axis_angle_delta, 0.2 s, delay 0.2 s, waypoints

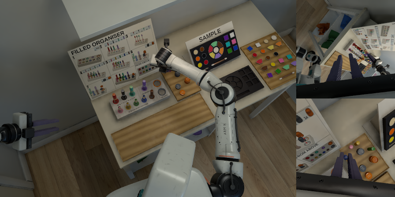R 667 -260 87, 26 -17 -95, -56 -83 0, 14. L 479 291 261, 21 -62 -76, 80 -34 50, 23. Base. Camera 67 22 1284, 36 -11 -92, -31 -95 -1

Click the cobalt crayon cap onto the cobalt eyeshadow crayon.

right position: -4.9 6.8 6.3; rotation: 0.02 0.05 1.00 18.9; gripper: 0.0
left position: 0.0 0.0 0.0
base: 0.0 0.0 0.0
